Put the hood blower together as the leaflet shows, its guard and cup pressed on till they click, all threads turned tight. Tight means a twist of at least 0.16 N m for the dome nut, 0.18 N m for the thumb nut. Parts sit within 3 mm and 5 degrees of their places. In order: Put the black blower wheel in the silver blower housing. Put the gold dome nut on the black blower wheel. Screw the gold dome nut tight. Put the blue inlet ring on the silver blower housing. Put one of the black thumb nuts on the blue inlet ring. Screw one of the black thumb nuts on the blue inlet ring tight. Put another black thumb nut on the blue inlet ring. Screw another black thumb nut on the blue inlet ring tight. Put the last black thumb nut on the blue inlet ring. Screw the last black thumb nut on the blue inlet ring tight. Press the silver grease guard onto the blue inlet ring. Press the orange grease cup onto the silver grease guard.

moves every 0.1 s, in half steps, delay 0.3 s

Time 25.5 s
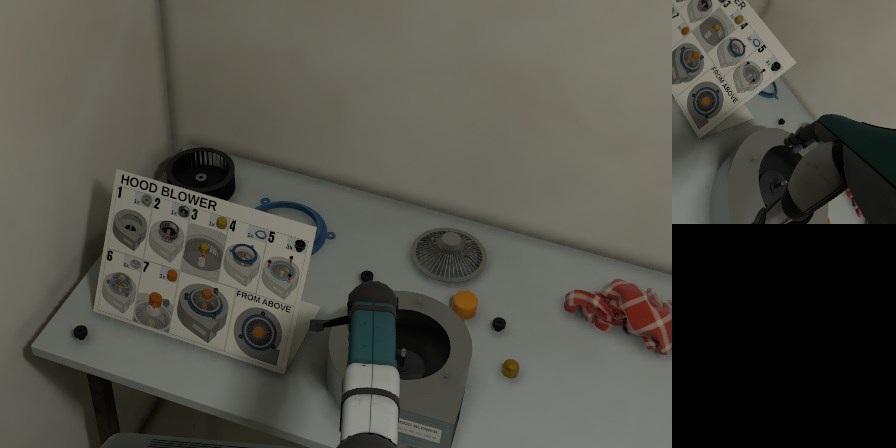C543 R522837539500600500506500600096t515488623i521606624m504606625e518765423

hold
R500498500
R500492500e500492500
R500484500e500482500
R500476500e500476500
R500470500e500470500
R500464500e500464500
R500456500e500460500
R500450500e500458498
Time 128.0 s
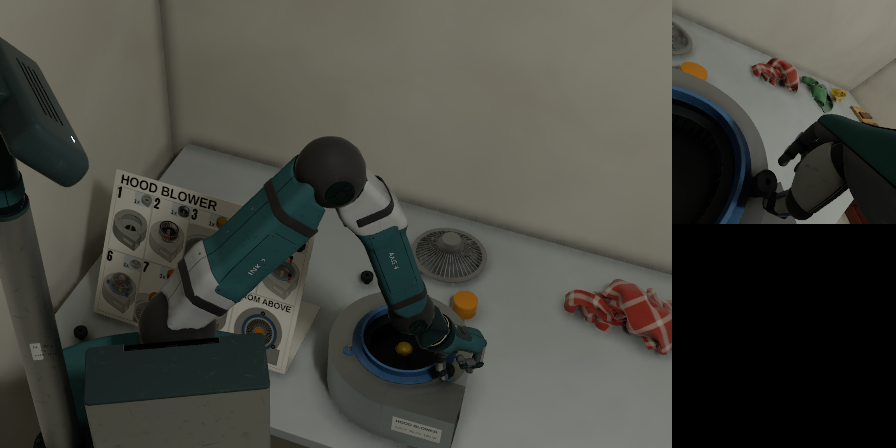C543 R566859541500600500596500529023t511519625i515571625m506544574e505726518

R515496519t505507499
R519498515t503509499
R523502508t501510498
R524502501t498510499
R523500494500502500500t496508499
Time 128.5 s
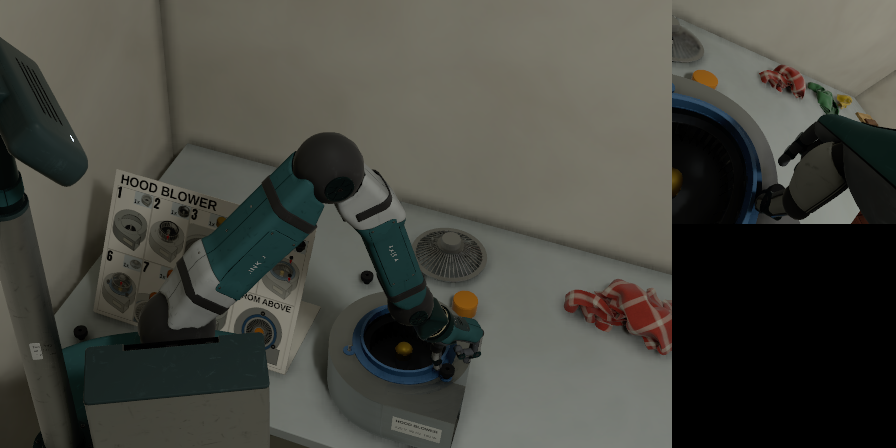C543 R567859546500600500594500533027t518516625i515571625m506544574e505727521

R518500487500504500500t494505499
R512500482501504498500t493502499
R507500479501504498500t495499500
R500500479500504500500t496497500
R494500481500504500500t497495501
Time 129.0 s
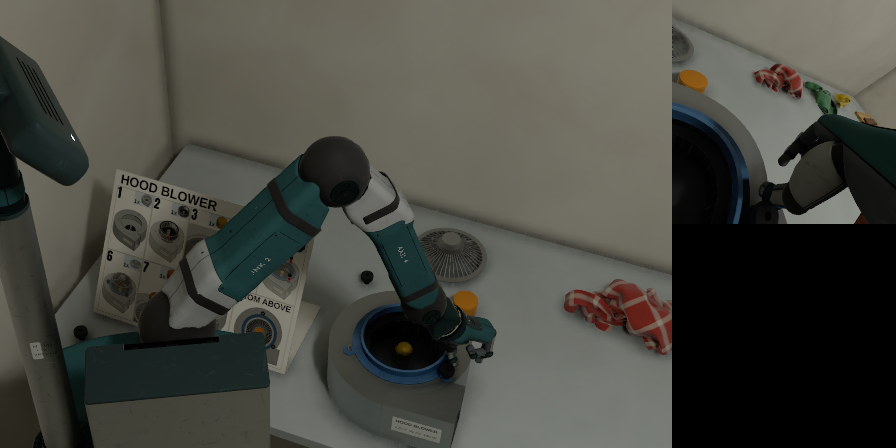C543 R572859545500600500595501531015t519528624i515571625m506544574e507728520

R489500483t499495501
R482500486t501494501
R479500493t502494501
R479500500t502495501
R480500508500498500500t503494501
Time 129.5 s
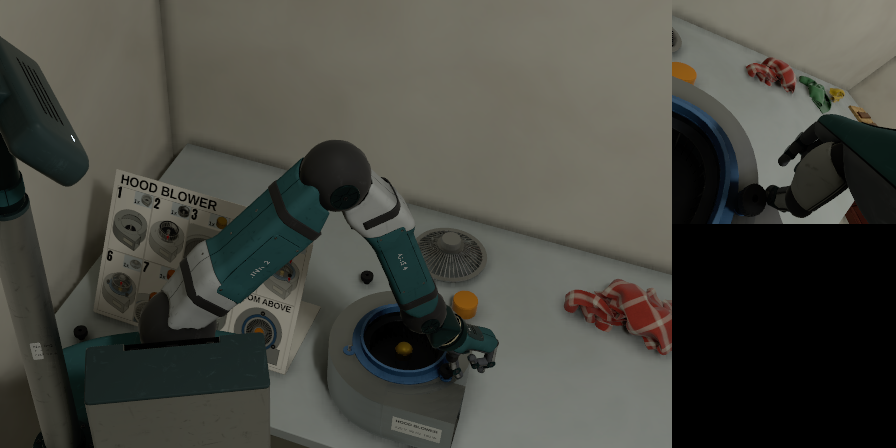C543 R572859540500600500596500528016t513527623i515571625m506544574e507728518

R483500516500496500500t504494501
R487500520500494500500t506496501
R493500521t508498501
R501498523500496500500t509501500
R508496523500496500500t507504500
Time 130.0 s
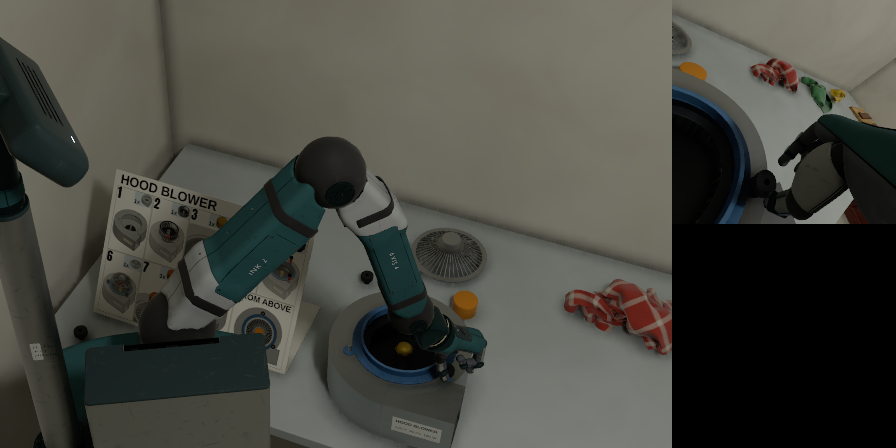C543 R567859541500600500596500529022t510520624i515571625m506544574e505726518

R515496519t505507499
R518500514t502508499
R521502507t499508499
R524502501t498510499
R522502493500502500500t496507499
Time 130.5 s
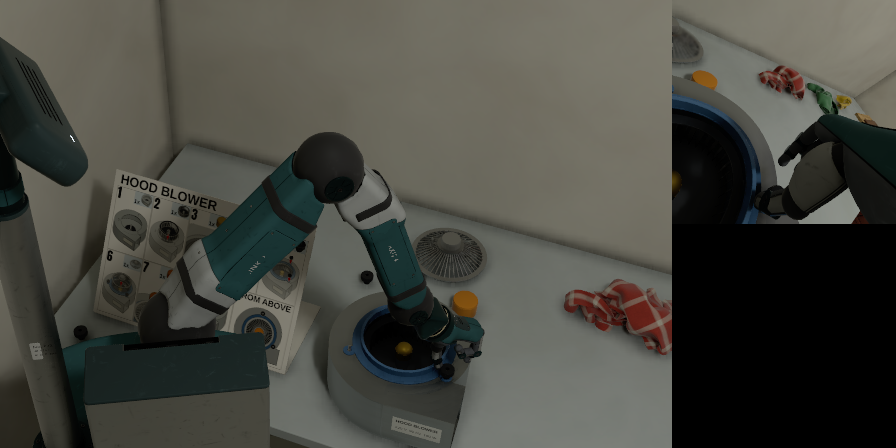C543 R567859546500600500594500533026t520516625i515571625m506544574e505727521

R516500486500504500500t494505499
R510500481500504500500t494502500
R505500478500504500500t494499500
R500500479500504500500t495497501
R492500480500504500500t497496501
